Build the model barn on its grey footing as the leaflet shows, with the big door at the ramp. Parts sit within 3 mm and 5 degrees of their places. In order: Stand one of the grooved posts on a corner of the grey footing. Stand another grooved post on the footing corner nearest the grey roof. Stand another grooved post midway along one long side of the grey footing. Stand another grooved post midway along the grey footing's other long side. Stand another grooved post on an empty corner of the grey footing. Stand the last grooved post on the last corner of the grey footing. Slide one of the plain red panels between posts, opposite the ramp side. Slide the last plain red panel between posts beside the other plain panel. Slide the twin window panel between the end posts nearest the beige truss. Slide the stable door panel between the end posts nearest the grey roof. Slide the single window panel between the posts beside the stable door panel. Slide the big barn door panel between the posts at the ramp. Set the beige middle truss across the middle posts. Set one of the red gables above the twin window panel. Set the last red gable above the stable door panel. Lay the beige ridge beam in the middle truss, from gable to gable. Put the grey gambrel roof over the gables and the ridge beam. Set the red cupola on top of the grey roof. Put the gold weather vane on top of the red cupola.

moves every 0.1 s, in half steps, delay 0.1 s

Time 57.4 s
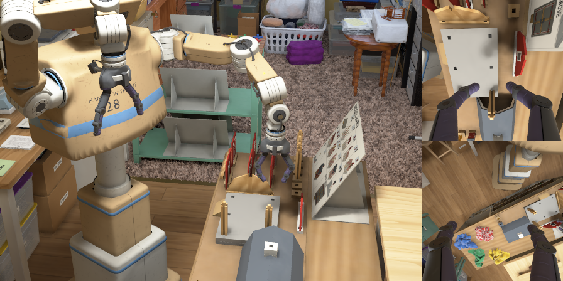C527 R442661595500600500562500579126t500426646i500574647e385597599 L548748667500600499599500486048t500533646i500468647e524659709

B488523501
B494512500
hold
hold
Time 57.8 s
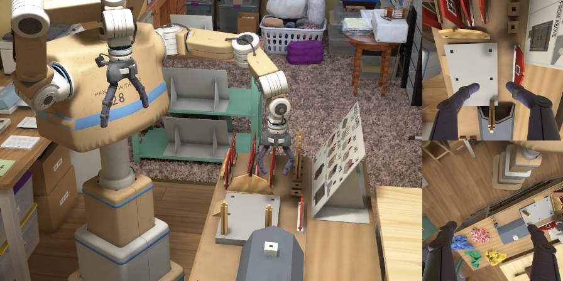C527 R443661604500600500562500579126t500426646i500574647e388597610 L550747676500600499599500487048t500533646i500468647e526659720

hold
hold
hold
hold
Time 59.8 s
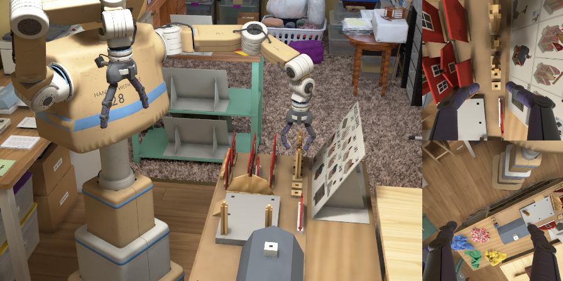C527 R443661603500600500562500579126t500426646i500574647e388597610 L575752730498600499599502485048t500533646i500468647e533660757

L507498525502500499500
hold
hold
hold
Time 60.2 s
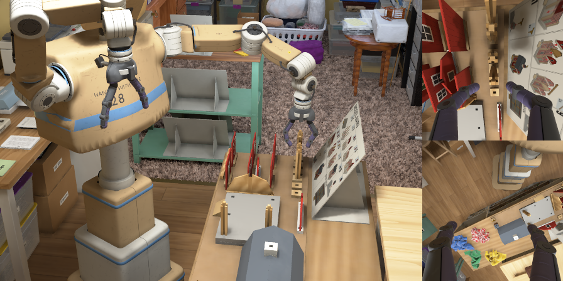C527 R443661603500600500562500579126t500426646i500574647e388597610 L576752734498600500599502485048t500533646i500468647e533661758

hold
hold
L496496499
L495496496
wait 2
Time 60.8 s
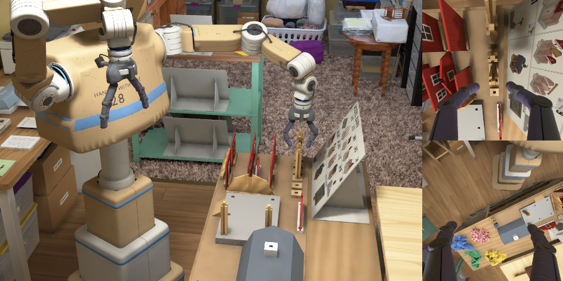C527 R443661603500600500562500579126t500426646i500574647e388597610 L576752733498600500599502485048t500533646i500468647e533661757

hold
L496512501t500495500i500505500
L498530501
L498538501t500495500i500505500
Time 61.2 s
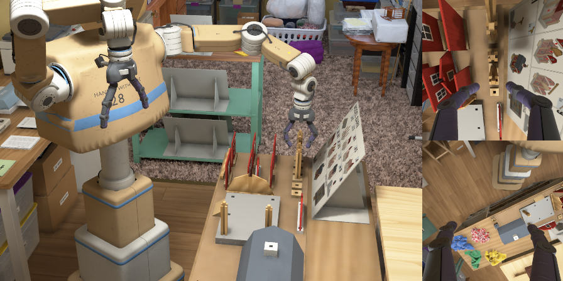C527 R443661603500600500562500579126t500426646i500574647e388597610 L576754733498600500599502485046t500531646i500469647e533661757

L498536501500500500500t500495500i500505500
L498534499t500495500i500505500
L498530499t500495500i500505500
L496514501t500495500i500506500
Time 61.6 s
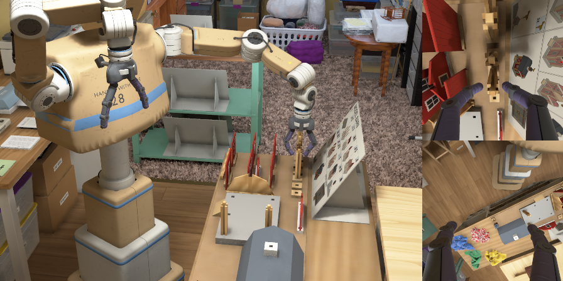C527 R443661603500600500562500579126t500426646i500574647e388597610 L577763733498600501599502485032t500524646i500476647e533667753

Lt500495500i500505500
Lt500495500i500506500
Lt500495500i500506500
L496496499t500495500i500506500
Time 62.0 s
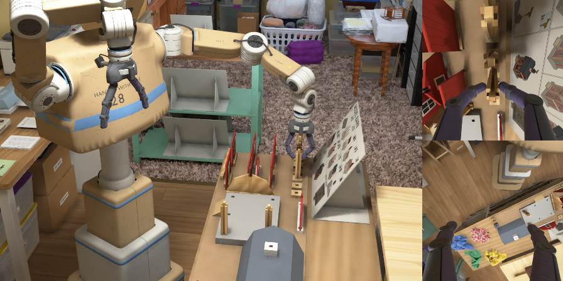C527 R443661603500600500562500579126t500426646i500574647e388597610 L577765733498600500599502485020t500518646i500482647e533669753

Lt500496499i500506498
Lt500488494i500519491
Lt500480489i500530483
Lt500477488i500533481
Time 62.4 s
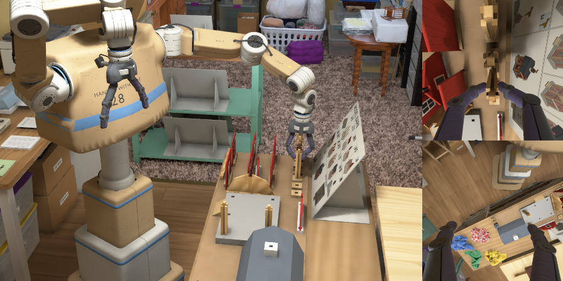C527 R443661603500600500562500579126t500426646i500574647e388597610 L577765733498600500599502485014t500516646i500485647e533669753

hold
hold
L496492501
L496474501
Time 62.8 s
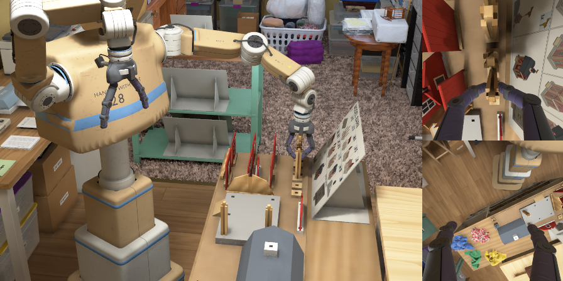C527 R443661603500600500562500579126t500426646i500574647e388597610 L577765733498600500599502485012t500515645i500486646e533669753

L496452499
L490440497
L485432494
L475428480e499454510
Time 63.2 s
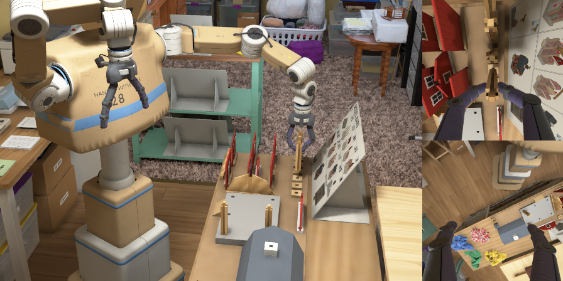C527 R443661603500600500562500579126t500426646i500574647e388597610 L576753733498600500599502486012t500515645i500486646e533661757

L462428466e499454510
L444436450e497460503
L431442438e497466495
L425446430e497464482
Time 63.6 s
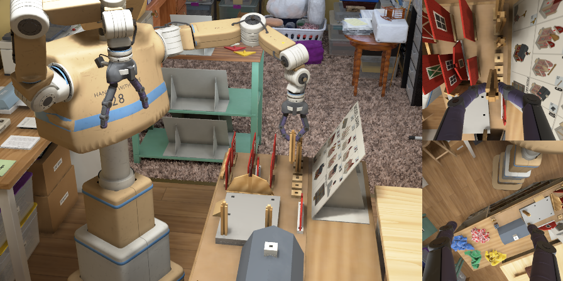C527 R443661603500600500562500579126t500426646i500574647e388597610 L567741724499600500599501485012t500515645i500486646e533654760

L423456427e496460472
L420480426e497474460
L420506426e501496454
L421526429499500502500e502516442
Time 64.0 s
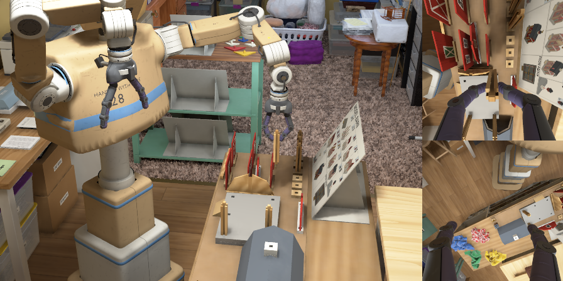C527 R443661603500600500562500579126t500426646i500574647e388597610 L551735709499600501599501485012t500515645i500486646e532646756

L422538427e502522438
L423540429e497522432
L421536429
L421534429
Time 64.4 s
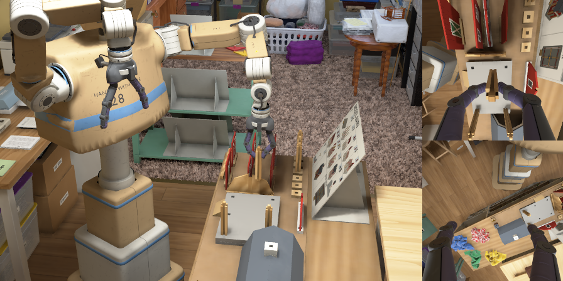C527 R443661603500600500562500579126t500426646i500574647e388597610 L535743693499600501599501486012t500515645i500486646e532650743

L422534427
L422534427
L426532432498500499500
L439526446
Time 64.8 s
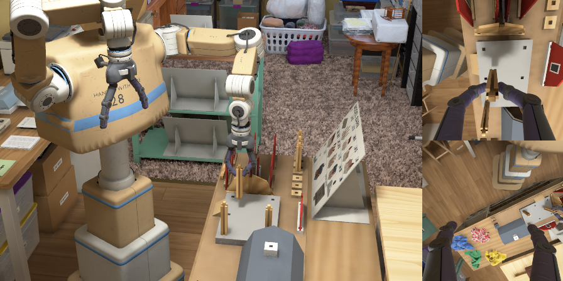C527 R443661603500600500562500579126t500426646i500574647e388597610 L517752675499600501599501486012t500515645i500486646e526658721

L457518462
L476514482
L495510496
L499506502
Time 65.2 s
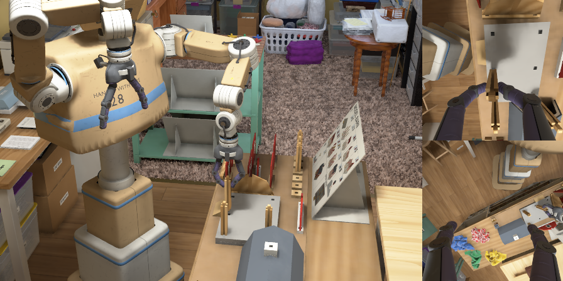C527 R443661603500600500562500579126t500426646i500574647e388597610 L511756670499600500599501486012t500515645i500486646e523661716

L499502504
hold
L499498502
hold
hold
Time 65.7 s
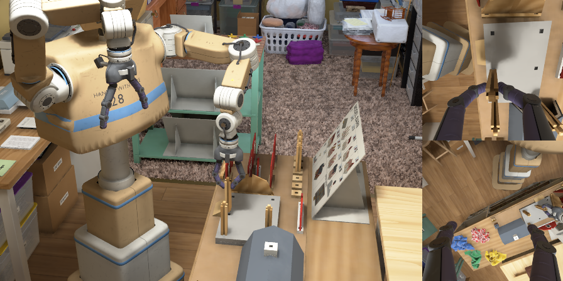C527 R443661603500600500562500579126t500426646i500574647e388597610 L511757670499600500599501486012t500515645i500486646e523662716

hold
hold
L501498504
hold
L501498504
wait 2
L499500502
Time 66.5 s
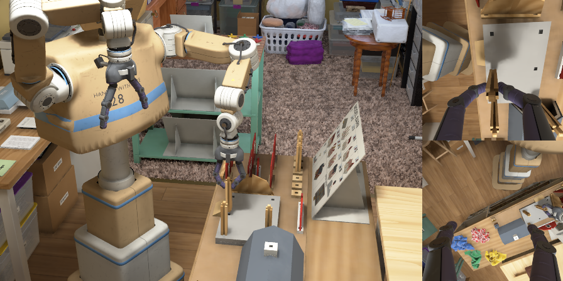C527 R443661603500600500562500579126t500426646i500574647e388597610 L512757670499600500599501486012t500515645i500486646e524662716

L499504502
L499510502499500502500
L499512502
L498512501500500500500
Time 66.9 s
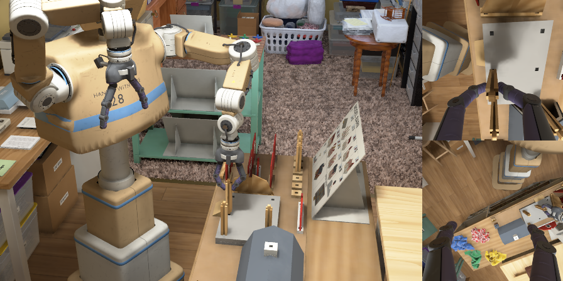C527 R443661603500600500562500579126t500426646i500574647e388597610 L512759670498600500599502486012t500515645i500486646e524663716

L498512501
L498512501
L499512502
hold
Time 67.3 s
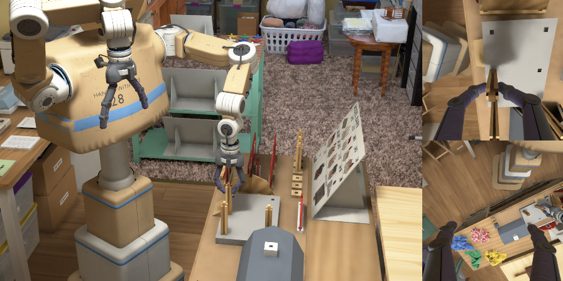C527 R443661603500600500562500579126t500426646i500574647e388597610 L512762670498600500599502485012t500515645i500486646e523665715

L499500504
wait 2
Lt500489496i500517493
Lt500501500i500501500
Lt500502500i500498500
Lt500504500i500496500
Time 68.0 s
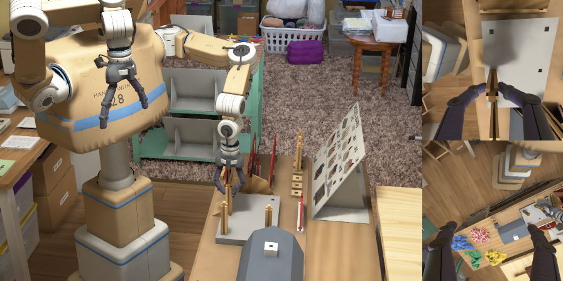C527 R443661603500600500562500579126t500426646i500574647e388597610 L512762670498600500599502485014t500516645i500485646e523666715

Lt500510500i500490500
Lt500516500i500483500
Lt500512500i500487500
Li500493500
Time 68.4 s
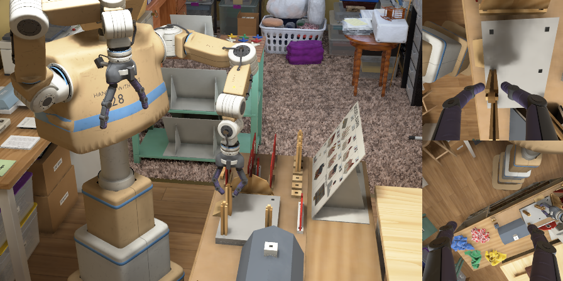C527 R443661603500600500562500579126t500426646i500574647e388597610 L512763670498600500599502485035t500526646i500475646e523666715

hold
hold
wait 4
L498486501
L498466501
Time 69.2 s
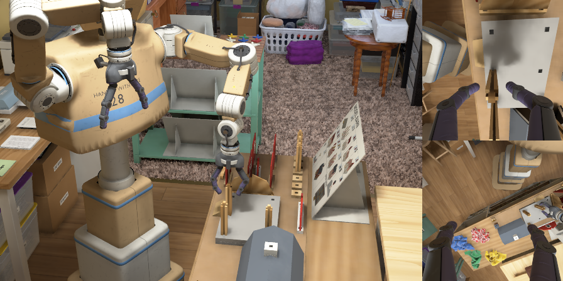C527 R443661603500600500562500579126t500426646i500574647e388597610 L512763670498600500599502485048t500532645i500468646e523666715

L499450504
L499444504
L507440512e505454512
L520442525e510456524
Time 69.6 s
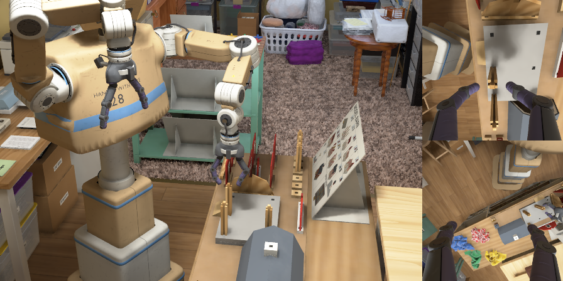C527 R443661603500600500562500579126t500426646i500574647e388597610 L512752670498600500599502485048t500532645i500468646e524660717

L535456544
L552478565
L563496577
L567502578
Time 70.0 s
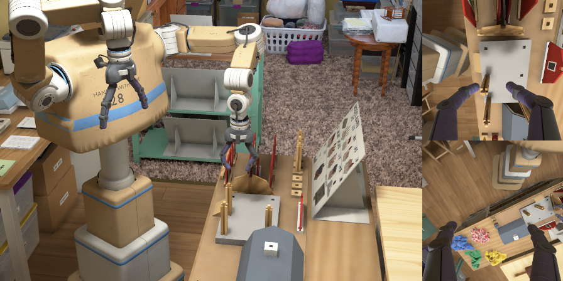C527 R443661603500600500562500579126t500426646i500574647e388597609 L521745681498600500599502485048t500532645i500468646e529653727

L568506581
L566506580
L564506579
L566506580
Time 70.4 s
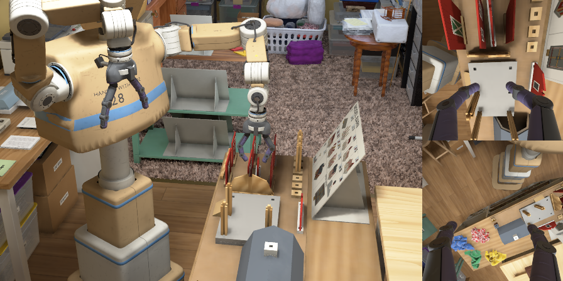C527 R443661603500600500562500579126t500426646i500574647e388597609 L536747698498600500599502485048t500532645i500468646e533654744

L568506581e501500554
L566506580e498498548
L566506580e496500541
L565506578
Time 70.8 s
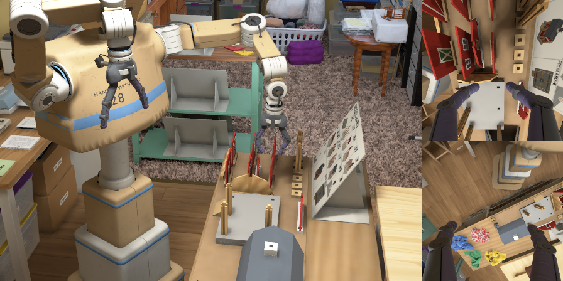C527 R443661603500600500562500579126t500426646i500574647e388597609 L551749716497600500599503485048t500532645i500468646e533654758

L565506578
L565504578
L565504578
L565504578
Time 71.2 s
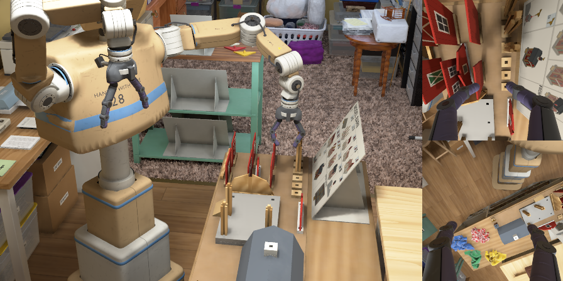C527 R443661603500600500562500579126t500426646i500574647e388597610 L568751735497600500599503485048t500532645i500468646e532656766

L554504566e504524493
L541502552e504528487
L524500532
L507498511
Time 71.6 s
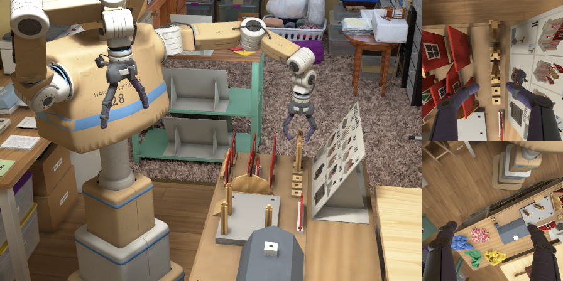C527 R444661603500600500562500579126t500426646i500574647e388597610 L578752747497600499599503485048t500532645i500468646e533660765

hold
hold
hold
L496496499501500498500
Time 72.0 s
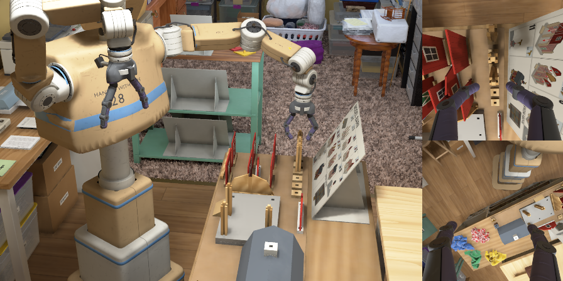C527 R443661603500600500562500579126t500426646i500574647e388597610 L578752747498600500599502485048t500532645i500468646e533660765

L496500499t500496500i500505500
L496512499
L496528499500498500500t500496500
L498536499t500496500i500505500
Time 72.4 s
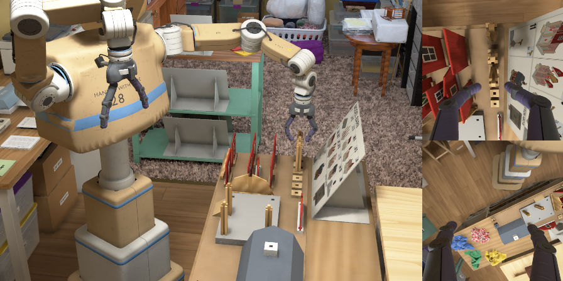C527 R443661603500600500562500579126t500426646i500574647e388597610 L578755747498600500599502486040t500529645i500472646e533661764

L498538499t500496500
L496534499t500496500i500504500
L496528499t500496500i500504500
L496516499t500496500i500504500
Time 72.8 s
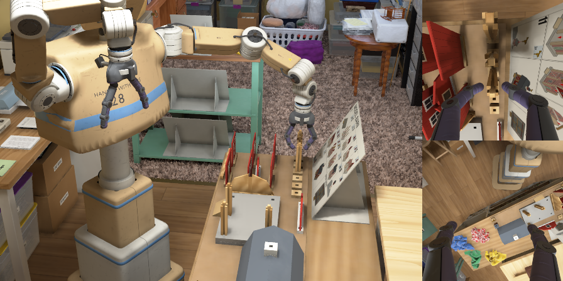C527 R443661603500600500562500579126t500426646i500574647e388597610 L579763747498600500599502486031t500524645i500477646e533666761

L496502499t500496500i500504500
Lt500496500i500504500
Li500504500
Lt500497500i500504500
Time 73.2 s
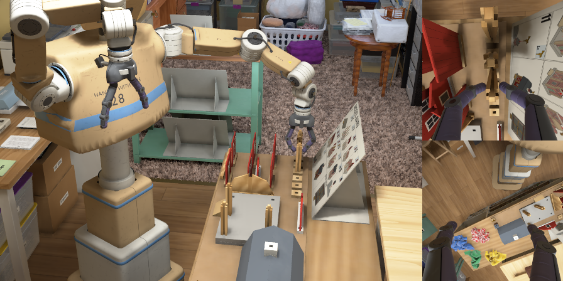C527 R443661603500600500562500579126t500426646i500574647e388597610 L579765746498600500599502486021t500519645i500481646e533668760

Lt500497500i500504500
Lt500496500i500504500
Lt500497499i500507498
Lt500488495i500520491
Lt500480490i500531483
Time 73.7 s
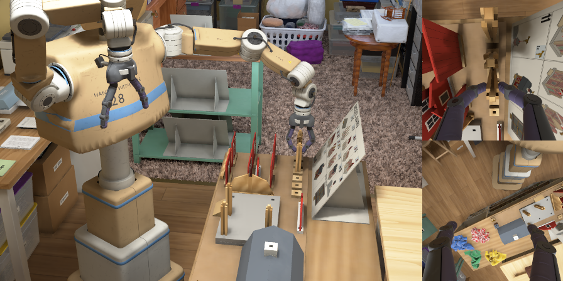C527 R443661603500600500562500579126t500426646i500574647e388597610 L579765746498600500599502486015t500517646i500485646e533668760

Lt500479489i500531482
L496492501t500480491i500528485
L496474501t500482492i500526487
L496454499i500527486
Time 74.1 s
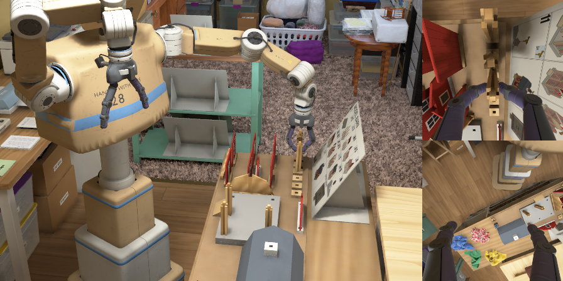C527 R443661603500600500562500579126t500426646i500574647e388597610 L579764747498600500599502486013t500515645i500486645e533668761

L493440494t500481492i500528486
L489436486
L480444461t500479490i500530484
L469462435i500531483
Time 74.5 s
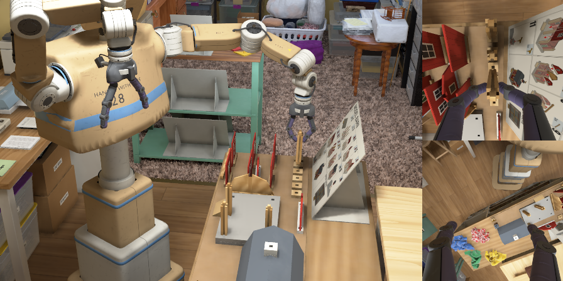C527 R443661603500600500562500579126t500426646i500574647e388597610 L578752744499600500599501486013t500515645i500486646e533661764

L460486415502500501500
L457504404
L457514400
L457516400
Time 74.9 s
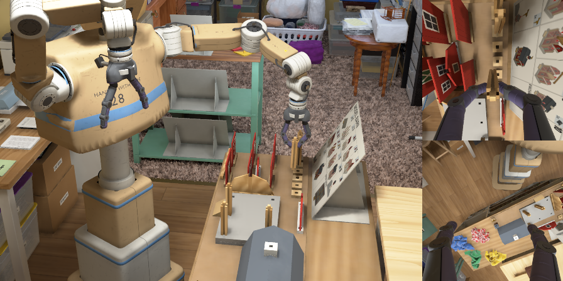C527 R443661603500600500562500579126t500426646i500574647e388597610 L569751722499600501599502486013t500515645i500486646e534660755

L454514401
L453514398
L457508400
L455504397
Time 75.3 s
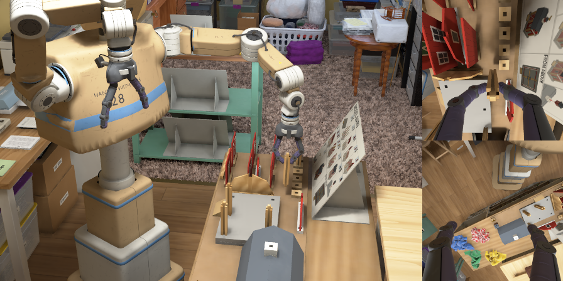C527 R443661603500600500562500579126t500426646i500574647e388597610 L561755703498600501599502486013t500515645i500486646e533662744

L455500399
L455500399
L457498398
L459496406
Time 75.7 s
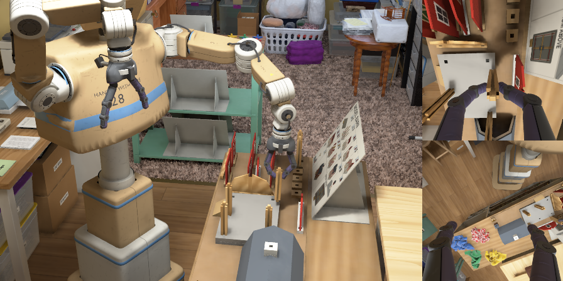C527 R443661603500600500562500579126t500426646i500574647e388597610 L553755680498600501599502486013t500515645i500486646e528665725

L464496425
L474498446499502498500
L485502473
L495504496
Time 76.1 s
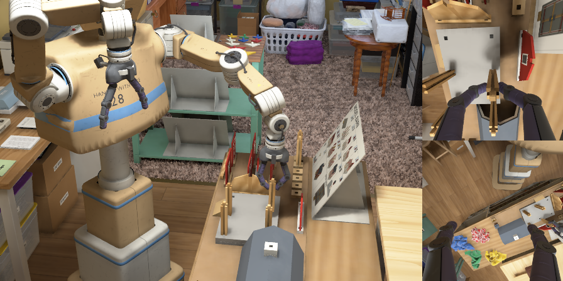C527 R443661603500600500562500579126t500426646i500574647e388597610 L546756665499600501599501486013t500515645i500486646e516667706

L498504506
L496504505
hold
hold
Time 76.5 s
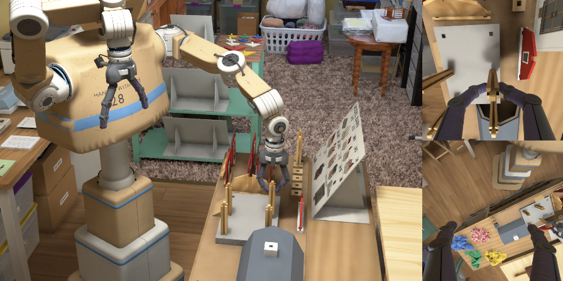C527 R443661603500600500562500579126t500426646i500574647e388597610 L546757664499600501599501485013t500515645i500486646e515669704

hold
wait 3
L493496508
hold
hold
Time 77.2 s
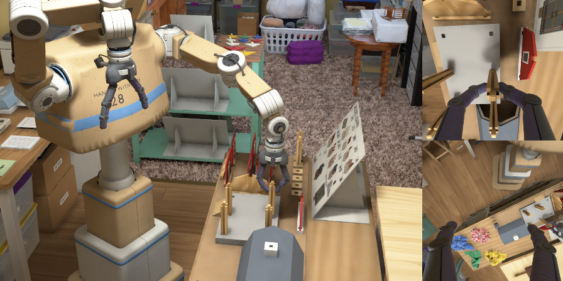C527 R443661603500600500562500579126t500426646i500574647e388597610 L546757665499600500599501486013t500515645i500486646e515669705

hold
L494500505
L493504504501500498500
L493508504
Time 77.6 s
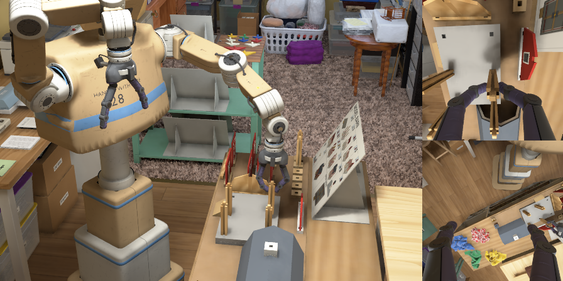C527 R443661603500600500562500579126t500426646i500574647e388597610 L546758665500600501599501485013t500515645i500486646e516669705

L494510505
L496512505
L496512505
L496510505
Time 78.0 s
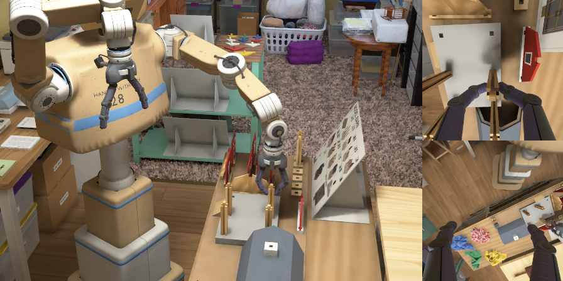C527 R443661603500600500562500579126t500426646i500574647e388597610 L546761665500600501599500485013t500515645i500486646e514671704

L496508505
L496504505
hold
hold
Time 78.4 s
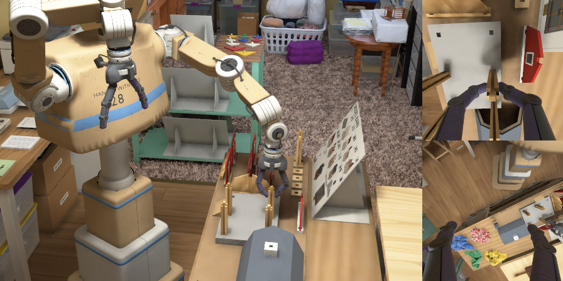C527 R443661603500600500562500579126t500426646i500574647e388597610 L546762665500600501599500486012t500515645i500486645e513672704

hold
Lt500489495i500516493
Lt500501500i500501500
Lt500502500i500498500
Lt500504500i500496500
Lt500510500i500489500
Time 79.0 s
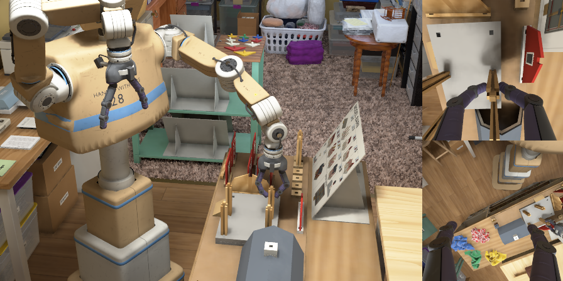C527 R443661603500600500562500579126t500426646i500574647e388597610 L546763665500600501599500486018t500518645i500483646e513673703

Lt500516500i500483500
Lt500511501i500487501
hold
hold
